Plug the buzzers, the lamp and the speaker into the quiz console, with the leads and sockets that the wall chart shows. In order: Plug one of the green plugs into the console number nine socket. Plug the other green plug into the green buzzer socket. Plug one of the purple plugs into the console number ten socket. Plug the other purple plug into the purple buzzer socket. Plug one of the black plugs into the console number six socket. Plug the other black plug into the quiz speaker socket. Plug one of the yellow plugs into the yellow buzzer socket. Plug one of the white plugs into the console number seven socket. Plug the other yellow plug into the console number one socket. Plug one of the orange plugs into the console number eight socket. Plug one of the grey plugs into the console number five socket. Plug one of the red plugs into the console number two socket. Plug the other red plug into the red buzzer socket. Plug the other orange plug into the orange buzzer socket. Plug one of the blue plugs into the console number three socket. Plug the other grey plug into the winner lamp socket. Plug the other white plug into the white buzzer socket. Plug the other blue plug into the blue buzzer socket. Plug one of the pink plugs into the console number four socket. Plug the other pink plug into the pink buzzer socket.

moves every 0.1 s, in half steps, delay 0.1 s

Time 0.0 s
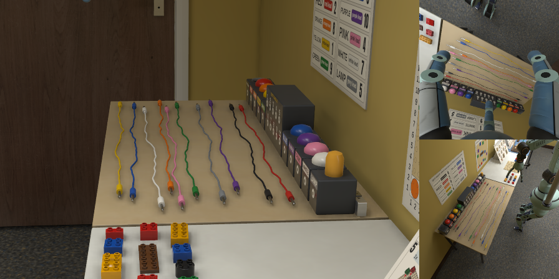C517 R442533631500600500497500600142t500418647i571541647m429541647e381449573

hold
R500504500
R500512500e500510500
R500520500e500524500
R497528500e500536497
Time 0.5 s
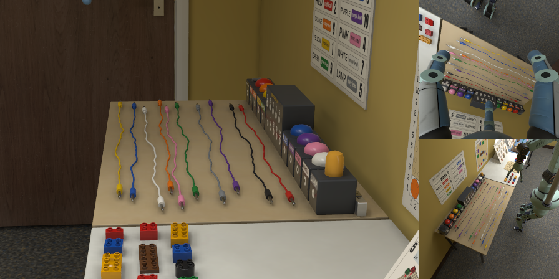C517 R442535631500600500497500600142t500418647i571541647m429541647e381449573

R497536500e500542497
R500544500e501544499
R503552500e503544500
R500550500e503542500
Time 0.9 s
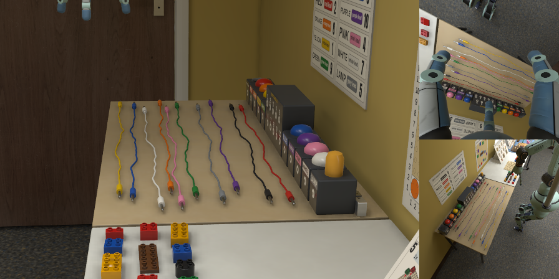C517 R441544631500600501497499600142t500418647i571541647m429541647e381458573

R500542500e503540500
R500538500e501538499
R501542499e503540500
R500540500e501540499
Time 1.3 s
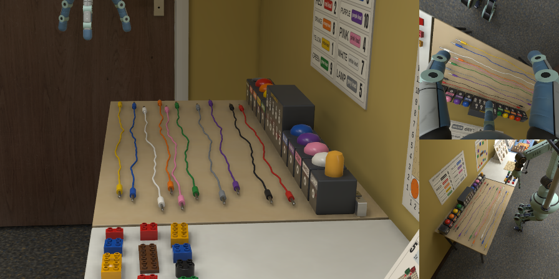C517 R441553631500600500497500600142t500418647i571541647m429541647e381467573

R500540500e504540499
R501538501e504540499
R503542500e504542499
R501544499e506542497
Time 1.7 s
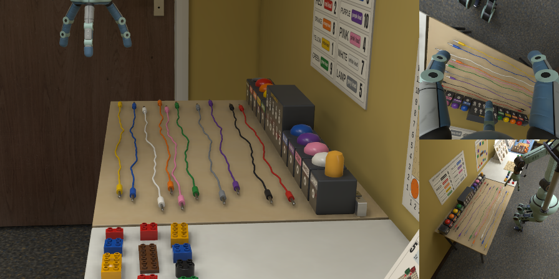C517 R442562631500600500497500600142t500418647i571541647m429541647e382476572

R500544500e506542497
R500538500e504542496
R500540500e506544494
R500542500e506544494
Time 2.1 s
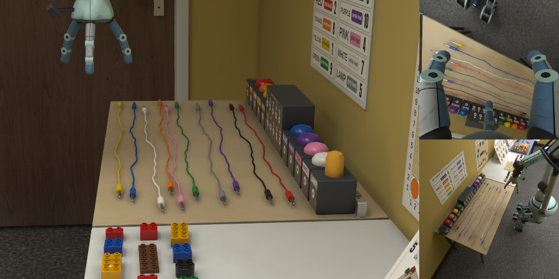C517 R442571631500600500497500600142t500418647i571541647m429541647e383485571

R500542500e509544495
R501540501e507544493
R501542501e509546492
R500540500e509546492
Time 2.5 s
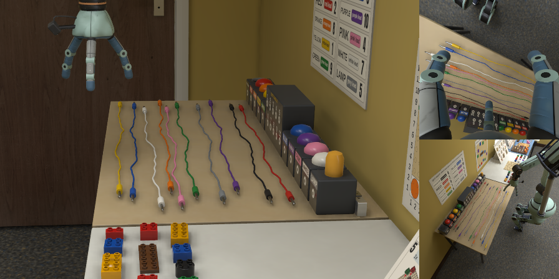C517 R442580631500600500497500600142t500418647i571541647m429541647e385494570

R500540500e507546490
R500538500e507544490
R500536500e507542490
R499532499e507542490
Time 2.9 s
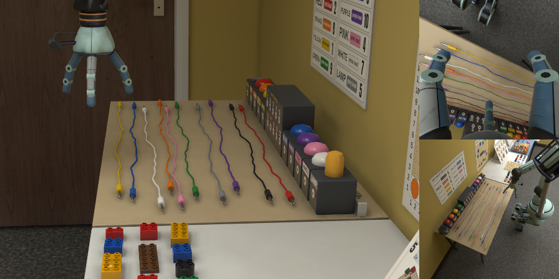C517 R442589631500600501497499600142t500418647i571541647m429541647e386504568

R497524500e504536490
R497514500e503522494
hold
hold
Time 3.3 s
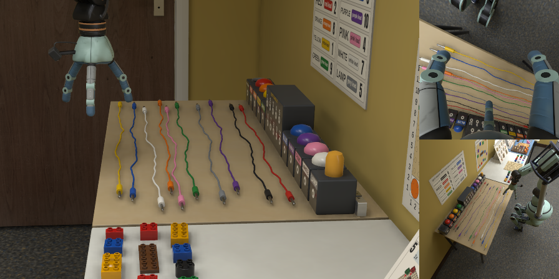C517 R441593631500600500497500600142t500418647i571541647m429541647e387511566

hold
B501501501
B502504502
B504508505
B507512507
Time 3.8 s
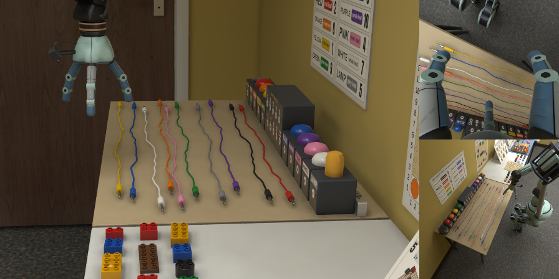C517 R442593631500600501496499600142t500418647i571541647m429541647e387511567

B509515510
B511518512
B513521514
B515525515
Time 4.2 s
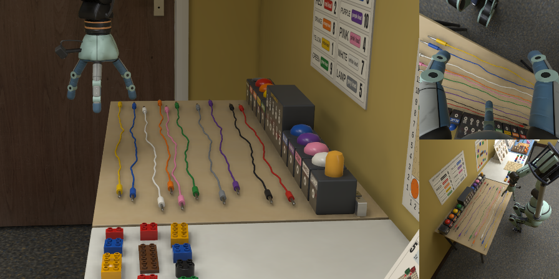C517 R443593640500600500494499600142t500418647i571541647m429541647e391511573

B516527517
B517530519
B518533521
B519535522
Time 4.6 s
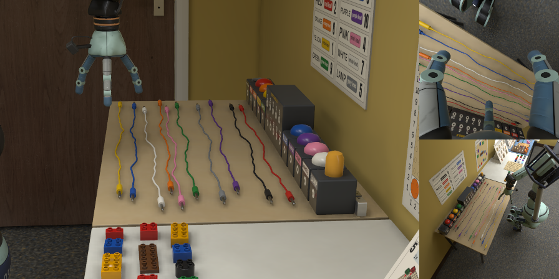C517 R446593653500600500489500599142t500418647i571541647m429541647e397511586

B520535523
B521537523
B523539524
B523540525
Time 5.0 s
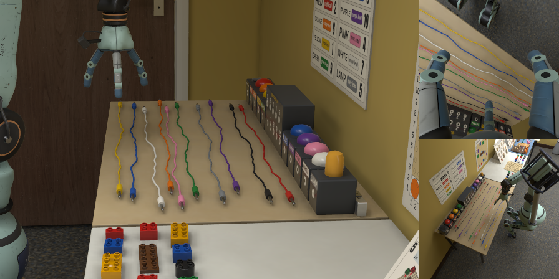C517 R448593675500600501482499598142t500418647i571541647m429541647e404511603

B523540526
B522540526
B522539525
B522539524
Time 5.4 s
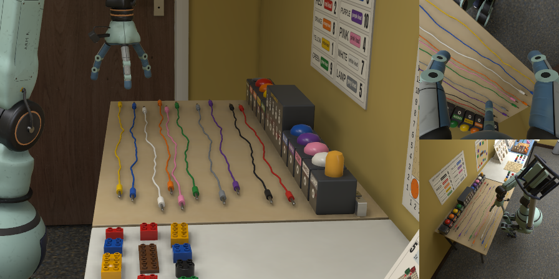C517 R449593698500600500474500597142t500418647i571541647m429541647e411511623

B521537523
B521536523
B519533522
B519532521
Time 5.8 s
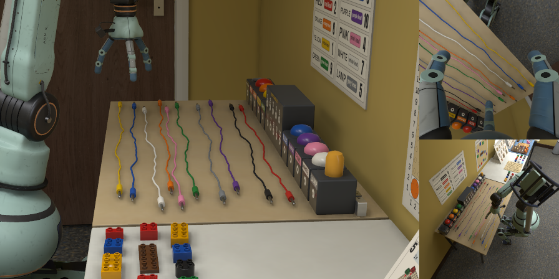C517 R449593721500600500467500595142t500418647i571541647m429541647e416511643

B517530519
B516528517
B514524515
B512521514
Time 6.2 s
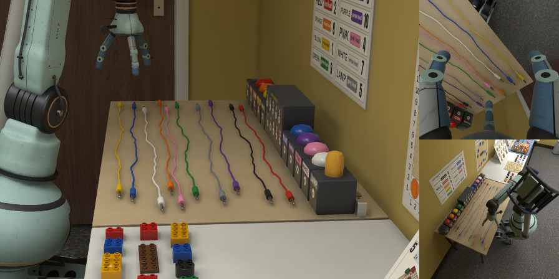C517 R447593738500600500462500592142t500418647i571541647m429541647e419511658

B511518512
B509515509
B507511507
B504508505
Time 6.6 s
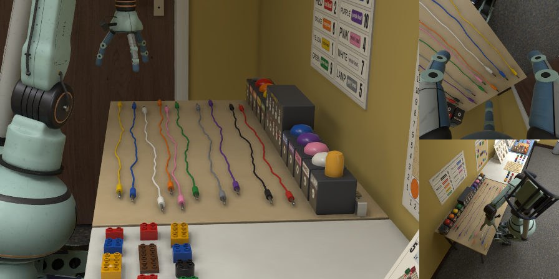C517 R446593749500600500459500591142t500418647i571541647m429541647e420511668

B502504503
hold
hold
hold
